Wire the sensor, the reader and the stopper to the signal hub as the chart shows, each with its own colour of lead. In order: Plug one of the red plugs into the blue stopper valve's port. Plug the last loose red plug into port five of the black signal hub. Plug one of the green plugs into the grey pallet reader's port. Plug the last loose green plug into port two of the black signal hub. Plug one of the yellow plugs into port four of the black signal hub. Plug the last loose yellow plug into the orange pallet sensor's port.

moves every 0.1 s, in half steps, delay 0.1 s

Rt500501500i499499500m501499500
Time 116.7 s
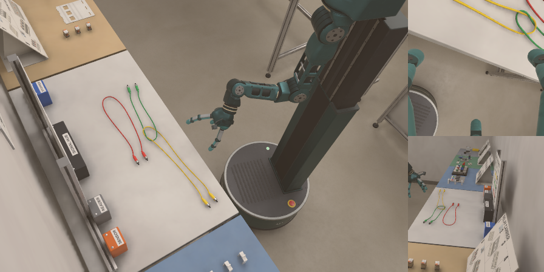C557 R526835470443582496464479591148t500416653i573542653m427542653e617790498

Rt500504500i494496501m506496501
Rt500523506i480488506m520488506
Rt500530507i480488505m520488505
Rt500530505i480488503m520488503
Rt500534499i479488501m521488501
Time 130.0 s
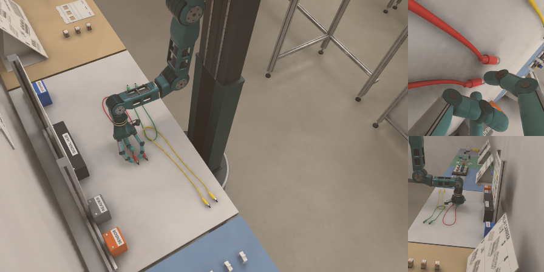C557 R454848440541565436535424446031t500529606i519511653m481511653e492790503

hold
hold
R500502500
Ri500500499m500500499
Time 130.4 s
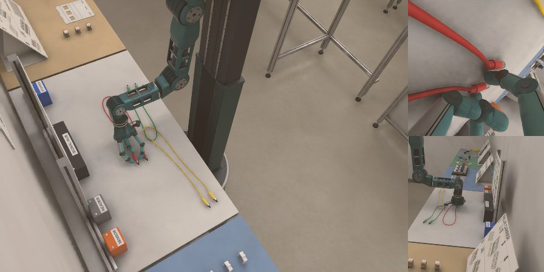C557 R454849440541565436535424446032t500529606i519511653m481511653e492790503

hold
R500504500
R500506500
Ri498499500
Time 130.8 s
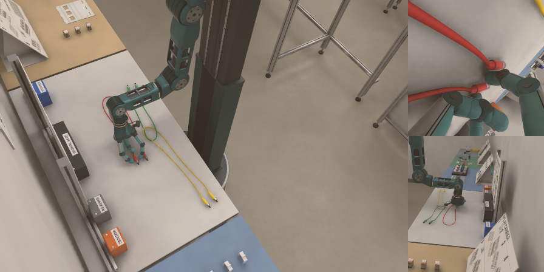C557 R454850440541565436535424446032t500529606i519511652m481511652e492790503

Rm501500501
Ri497498502m501499502
hold
Ri499499500m500500501
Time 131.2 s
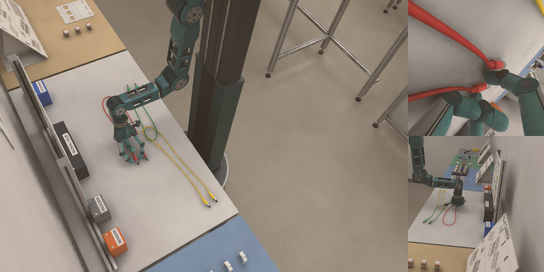C557 R454850440541564436535424446032t500529606i519511653m481511653e492790503

Ri499499498m500500499
R502506498i500500498m499500498
R501502496i500500498m499501498
R501496494i499499498
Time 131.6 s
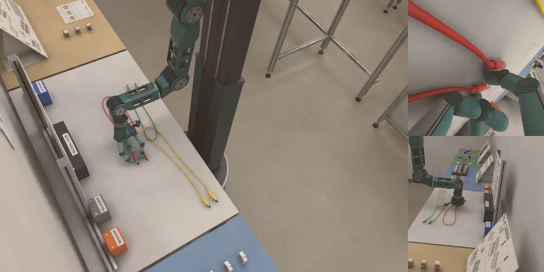C557 R454850440541565436535424446032t500529606i519511652m481511652e492790503

Ri498499499
Ri499500501m500500501
R500498500
hold
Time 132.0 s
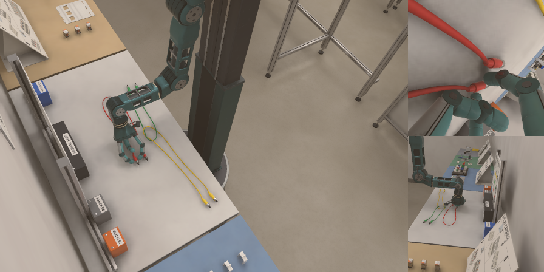C557 R454849439541565436535424445032t500529606i518511652m480511652e491790503

hold
hold
Ri494497501m506497501
hold
hold
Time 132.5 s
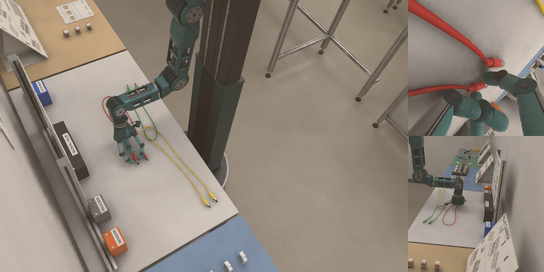C557 R454849439541565436535424446029t500529606i516509653m483510653e491790503

Ri493496499m507496499
Ri493496499
Rm505497499
Ri492496498m507496498
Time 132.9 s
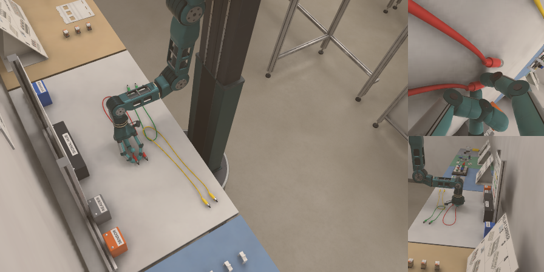C557 R455849439541565436535424446022t500529606i513508654m488507653e491790503

Ri490494496m508496498
Ri488493494
Rm509495496
Ri488493493m511494494
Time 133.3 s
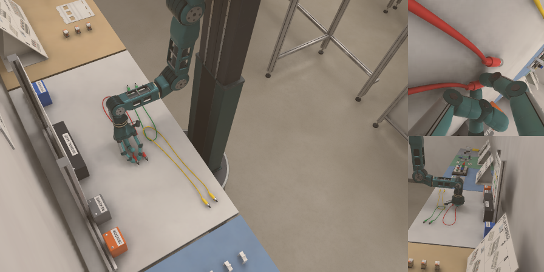C557 R454848439541565436535424446021t500529606i512507655m489506654e491790503

Rt500500499m512493493
hold
R500496500i488493493
R500484500
R500452500
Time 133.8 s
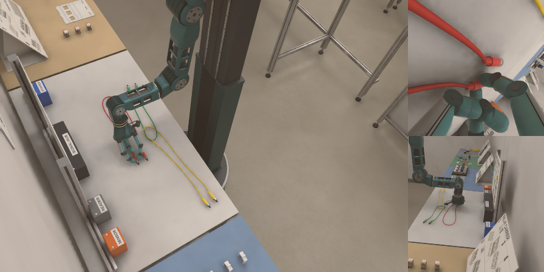C557 R454848439541565436535424446020t500529605i512507654m489506654e492790503

R502428500
R502444500
R502478500
hold
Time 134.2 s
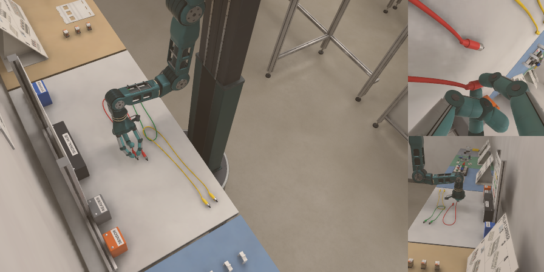C557 R455837439541565436536424445020t500529605i512507654m490506654e492790503

hold
hold
hold
hold
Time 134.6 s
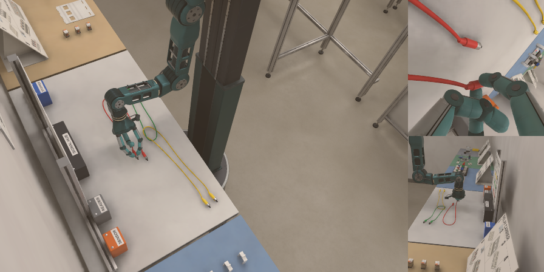C557 R454837439541565436535424446020t500529605i512507654m489506654e492790503

hold
R491478508500506500500
R478460521500512500500
R457468541500522500500
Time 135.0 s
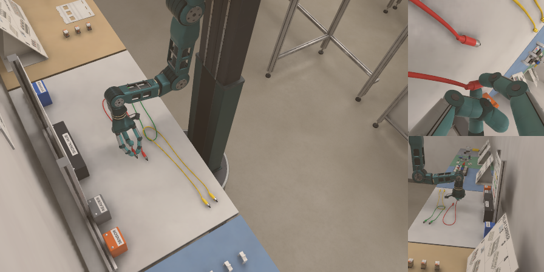C557 R452833441538565434533424444020t500529605i512507654m490506654e492790503

R438486559502532498500
R430496569502536498500
R428498569500538500500
R428500567500538502500
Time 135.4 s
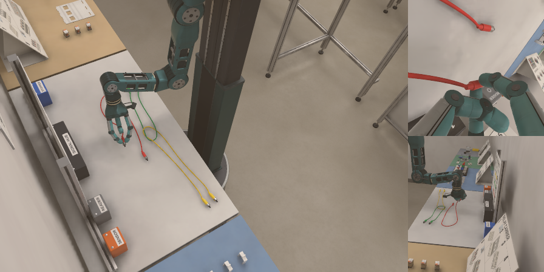C557 R440831452525565428520424438020t500529605i512507654m490506654e491790504

R428500567502538502500
R426498568502538500500
R426498568502538500500
R428498567502538500500
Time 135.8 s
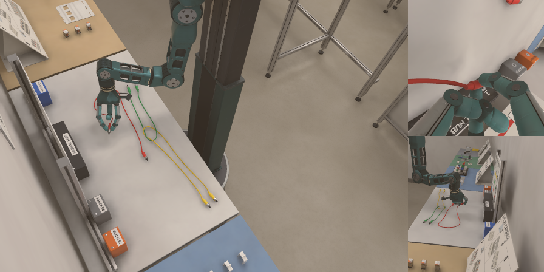C557 R422831468501565424500424435020t500529605i512507654m490506654e487790505

R428498567502538500500
R428498567502538500500
R428498567502538502500
R428498567502540502500
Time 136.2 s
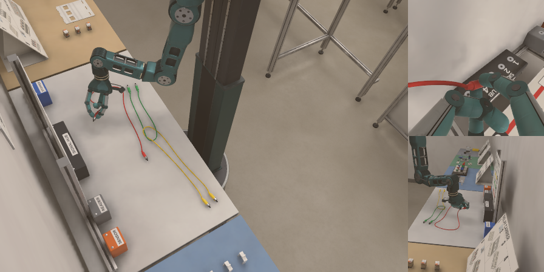C557 R409830480484566426484425436020t500529605i512507654m490506654e481789507

R428498567500540500500
R427498565500538500500
R425498566502538500500
R427498565502538500500
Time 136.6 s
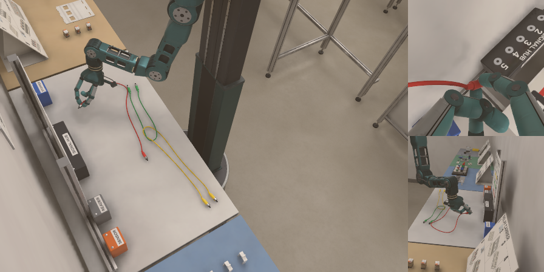C557 R391830496462566435466425444020t500529605i512507654m490506654e471786511

R428498567502540500500
R428498567502540500500
R427498565502538500500
R427498565502538502500
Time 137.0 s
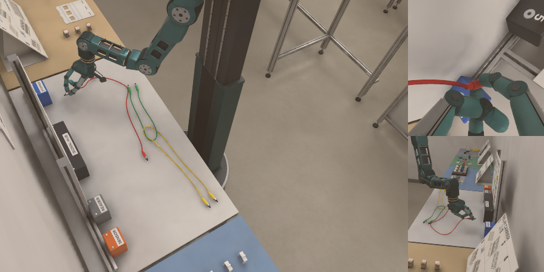C557 R375830511446566448451425455020t500529605i512507654m490506654e462782516

R430498561502536502500
R457498539500524500500
hold
hold
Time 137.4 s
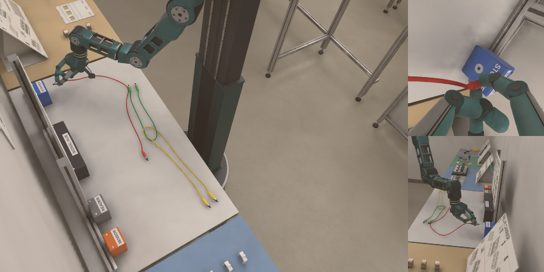C557 R365830520438566459444425464020t500529605i512507654m490506654e455778518

hold
R500500498502500500500
hold
R498500500
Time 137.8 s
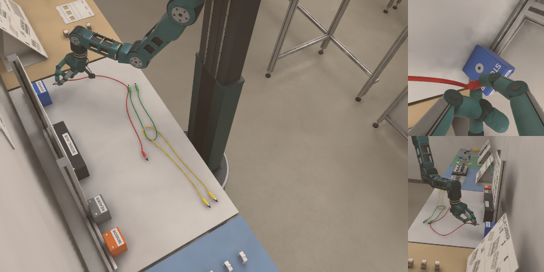C557 R366829519438567459444426464020t500529605i512507654m490506654e455778518

hold
R502502500
R498522500
R494544499
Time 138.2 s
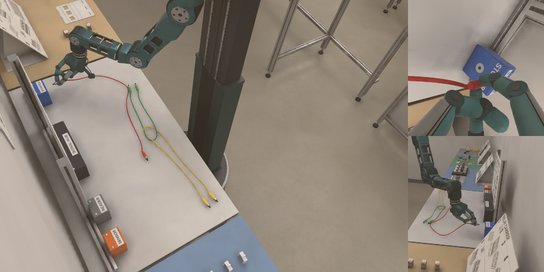C557 R365831519438567459444426463020t500529605i512507654m490506654e455778518

R487550496
R484542493
R480524490
R481508487
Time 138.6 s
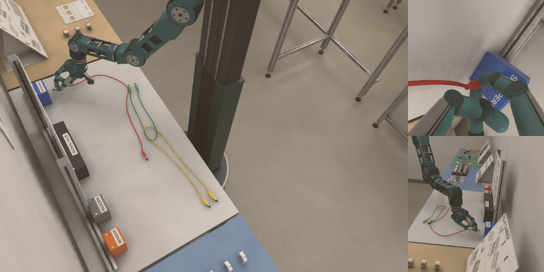C557 R362840518438567459444425464020t500529605i512507654m490506654e451776519

R488500492
hold
R500500500
hold
hold
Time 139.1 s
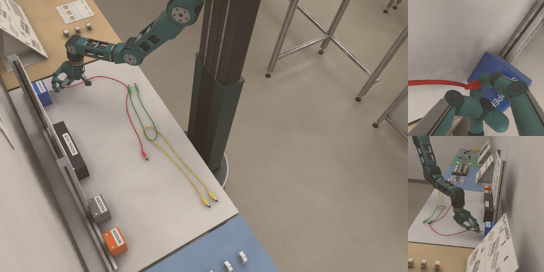C557 R361840517438567459444426463020t500529605i512507654m490506654e449775518

hold
R495500497
R486500491
R477500484
R481500487
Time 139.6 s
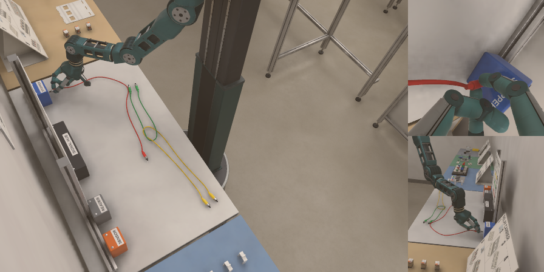C557 R359840516438567459444426463020t500529605i512507654m490506654e448774518

hold
R493498497
hold
Rt500500497i504503500m494504500
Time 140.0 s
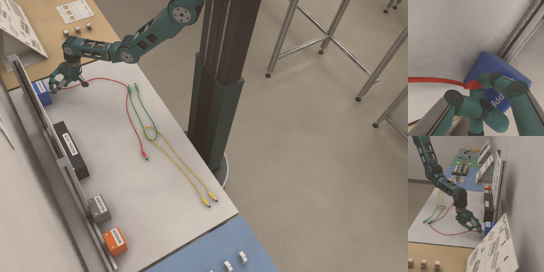C557 R358840515438567459444426463019t500529605i512507654m490506653e446772518

Rt500499497i506503500m494503500
hold
Ri505503500m495503500
Ri501501500m498501500
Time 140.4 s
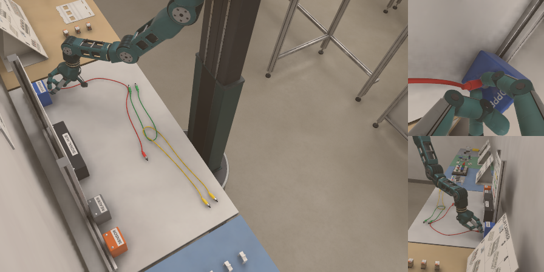C557 R357840515438567459444426463026t500528602i516509654m485509653e445772518

Rt500501501i500500499
Rt500501502
R500500500t500501502
Rt500501502
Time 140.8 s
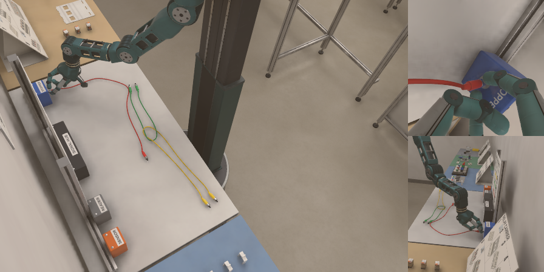C557 R357840515438567459444426463029t500529604i517510653m483510653e445772518

Rt500500503
Rt500500502
hold
hold
R511502506502500498500
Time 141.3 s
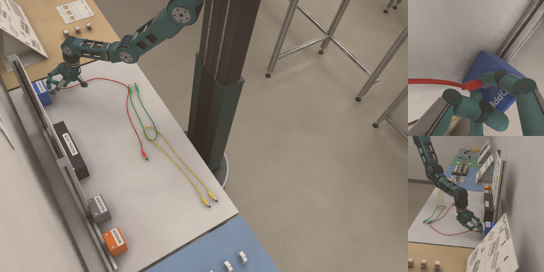C557 R357840515438567459444426463029t500529606i517510653m483510653e445772518

R521506514503502495500
R526508517
R523506516502502498500
R516504509502500498500
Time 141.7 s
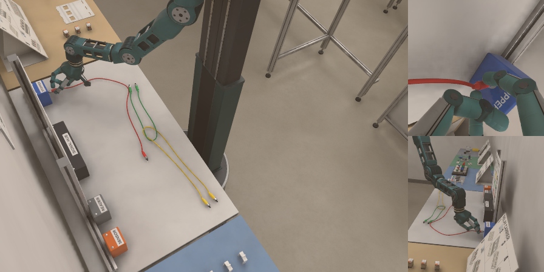C557 R361841518439569461442427463029t500529606i517510653m483510653e448774518

hold
R500500500
R500500500
Ri492495499m508495499
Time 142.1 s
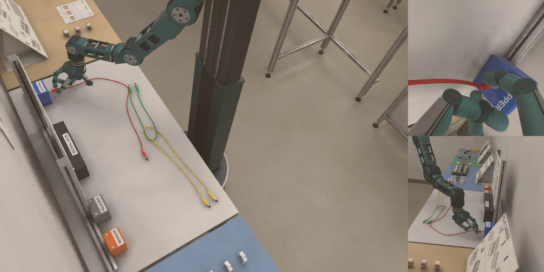C557 R362841518439569461442428462029t500529606i517510653m483510653e449775518

Ri491495500m509495499
Ri491495500
Ri494497499m506497499
Ri491495497m508495498
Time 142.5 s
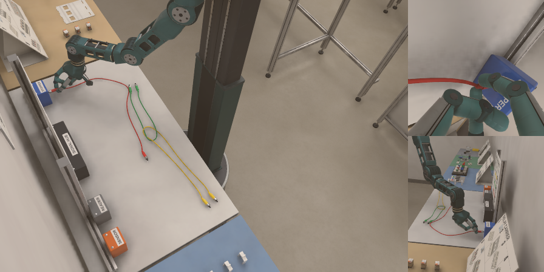C557 R362841519439569461442428462020t500529606i511506654m489506653e449775518

Ri489493496m511494498
Rt500500499i486492494m511493496
Rt500500498i485491492m514492494
Ri484491490m515491491
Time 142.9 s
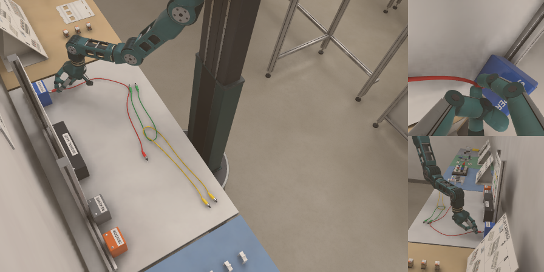C557 R362841519439570461441428462018t500529606i509505655m490506655e450775518

Ri486492491m514492492
hold
hold
hold
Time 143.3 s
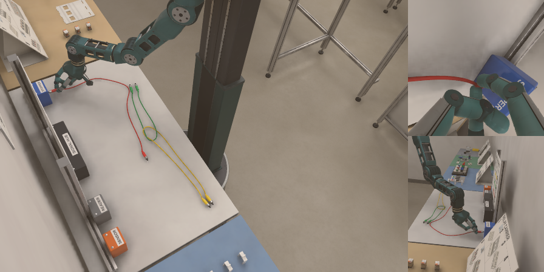C557 R362841519439570461441428462017t500529604i509505654m490506655e450775518

hold
hold
hold
R497498496
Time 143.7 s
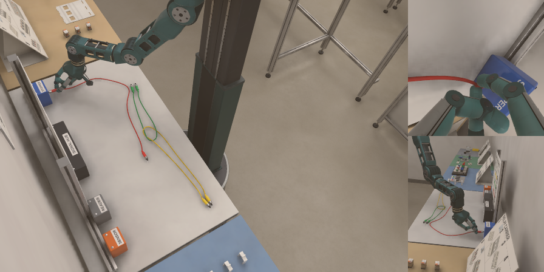C557 R362841519439570461442428462017t500529605i509505654m490505655e450775518

R495494495
R490494492
R484496489
R479498486t500500501i497498497m502499497
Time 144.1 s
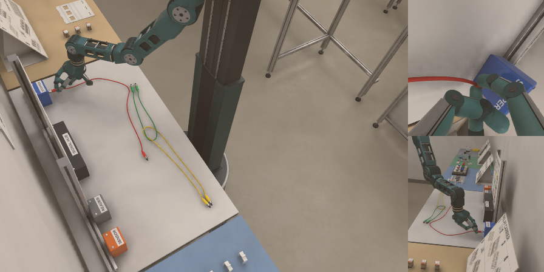C557 R362841518440570461441429462017t500529604i509505654m491505655e449775518

R477498486i497498496m501500497
R477496486t500500502i496498496
Ri494497495m505497495
R491498494i493496496m508496495
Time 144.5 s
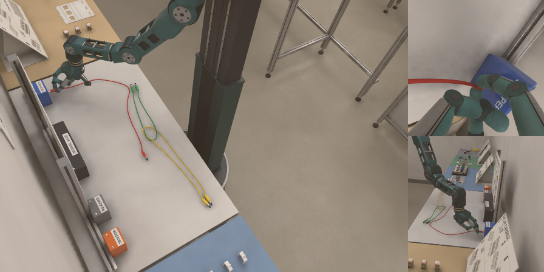C557 R361841517440570461441429462018t500529606i509505652m489506652e447773518

R498498498t500500498i491495497m511494495
R502500502
R507500505
hold
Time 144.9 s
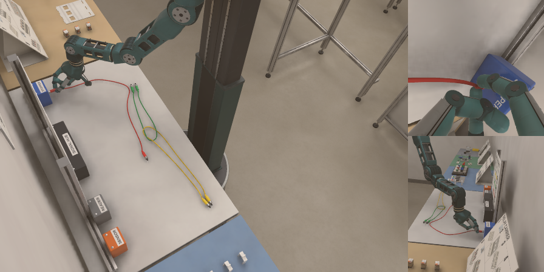C557 R361840518439569461442428462018t500529604i509505653m490506653e449775518

Ri497498499m505497499
Rt500500501i495497498m508495498
Rt500500502i493496497m511494497
Ri490494495m513492495
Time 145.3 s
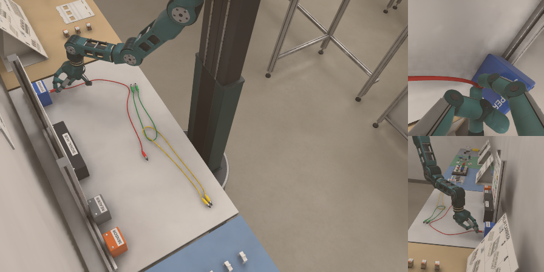C557 R362840518439569461442428462018t500529605i510506654m490506654e449775518

Ri488493493m515492492
Ri486492491m513492492
hold
Rt500500497i503502500m495503500
Rt500500498i509505500m492505500
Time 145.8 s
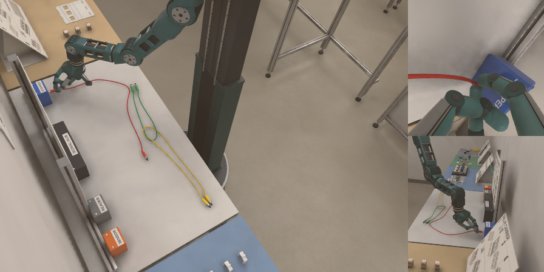C557 R362840518439569461442428462017t500529606i510506654m491505655e449775518

R502500502m492505500
Ri509505500m491505500
Rt500500501i504502499m495503499
Rt500500502i501500499m498501499
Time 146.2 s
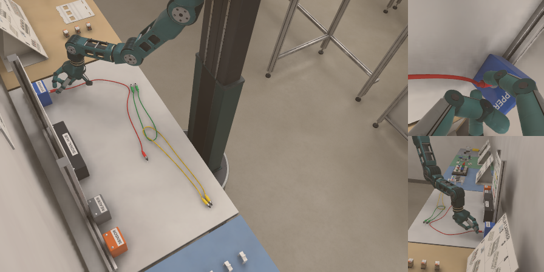C557 R362841518439570461441428462031t500529604i519511654m482510654e449775518

Rm500500499
Rm500500499
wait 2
R511476504
R524456506500496500500
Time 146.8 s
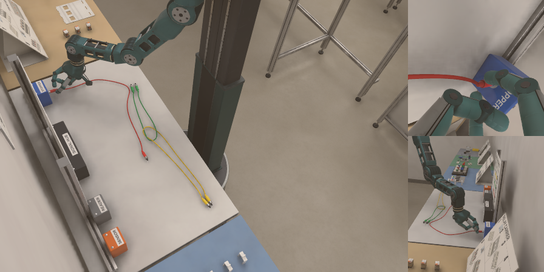C557 R362840518440570461441428462032t500530606i519511653m481511653e449775518

R548458486500484500500
R570476462498472500500
R581490445498464500500
R582498439498460500500
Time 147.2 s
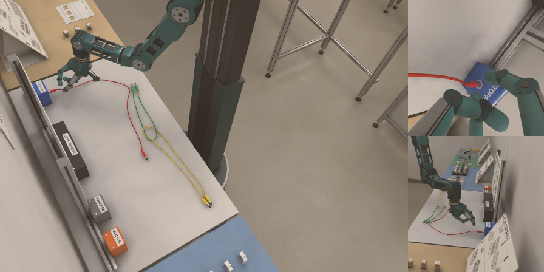C557 R375833512447569452449428453032t500529606i519511653m481511653e461782515

R583502435498460500500
R583504435496460501500
R583504437496460499500
R582502439498460498500
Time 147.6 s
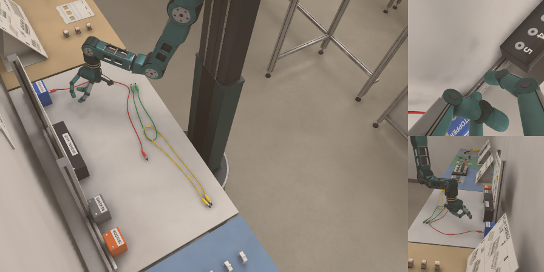C557 R391833500460568439462427443032t500530606i519511653m481511653e470786512

R581502437498458500500
R581502435498460500500
R581502435498460500500
R579502438498460500500
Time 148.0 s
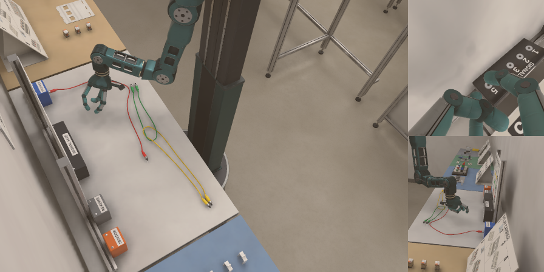C557 R408833486479568430479427435032t500530606i519511653m481511653e481789508

R579502438496460499500
R581500437496460499500
R581500437498460500500
R581502435498460500500
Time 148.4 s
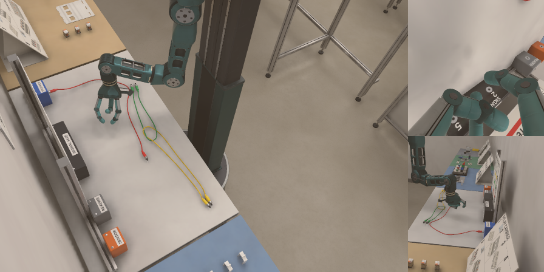C557 R426834473500567426499426433032t500529606i519511653m481511653e490790506

R581502435498460500500
R581502435498460500500
R581502435498460498500
R581502435496460499500
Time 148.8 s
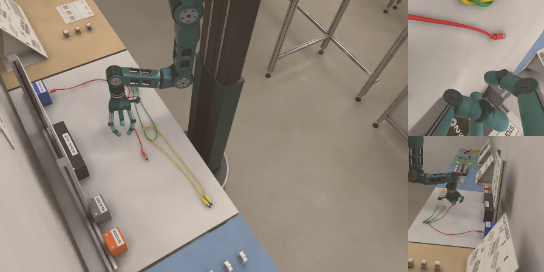C557 R444834459521567429518425436032t500530606i519511653m481511653e497790506

R579502436496462499500
R576508438498464500500
R553528457498474500500
R527546480498486498500
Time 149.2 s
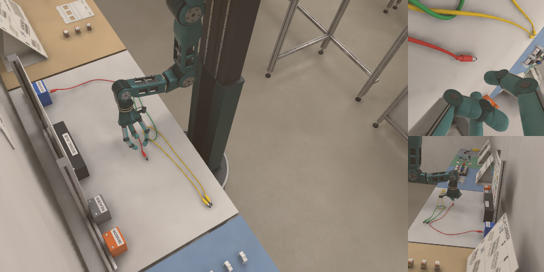C557 R460836447540566436535425444032t500529606i519511653m481511653e500790508

R507536495
hold
R498502500
hold
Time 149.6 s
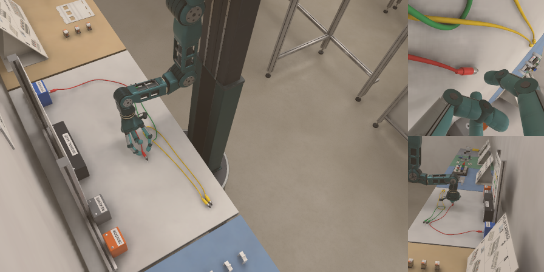C557 R462841445543565437536424446032t500530606i519511653m481511653e499790508

hold
hold
hold
R502518500500502500500
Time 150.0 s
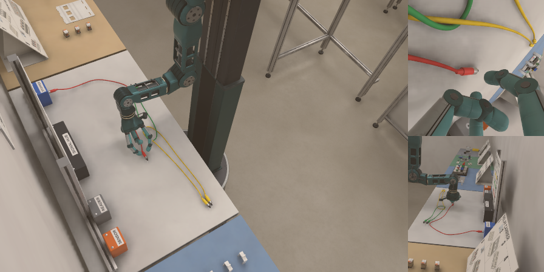C557 R462841445542565437536424446032t500529606i519511653m481511653e499790508

R506536501500504500500
R506538501
R502528500
R500516500
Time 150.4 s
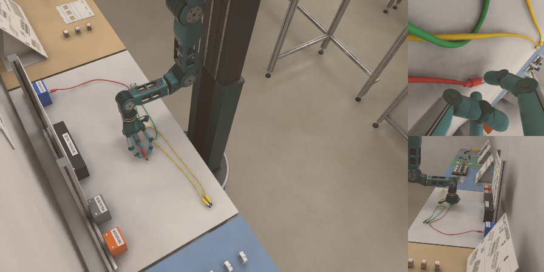C557 R463848445541565436535424445032t500529606i519511653m481511653e500790508

hold
hold
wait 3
Ri497498499m503498499
Ri494497501m506497501
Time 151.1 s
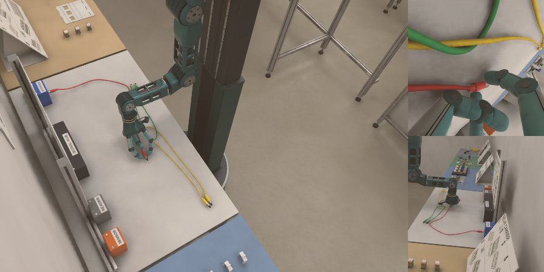C557 R463849445541565436535424445032t500530606i519511653m481511653e500790508

hold
Ri494497500m506497500
Ri493496498m508496498
Ri492495497m508495498
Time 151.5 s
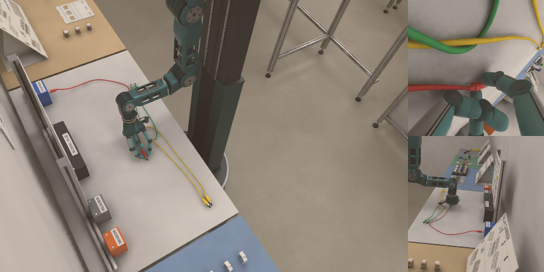C557 R463849445541565436535424445024t500530606i514508654m486508654e500790508

Ri492495497
Ri492495497m508495497
Ri491495497m510494496
Ri490494496m511494494
